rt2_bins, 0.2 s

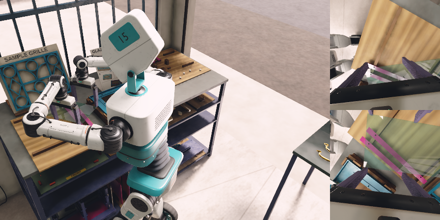R 497 -133 115, -2 4 -100, 99 13 -1, 127. L 474 54 115, -1 -3 -100, 99 13 -1, 127. Base. Camera -466 898 1123, 32 -72 -61, -90 -43 4

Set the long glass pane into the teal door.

0 128 127 128 128 128 129 2 128 127 128 128 128 129 2 128 128 128
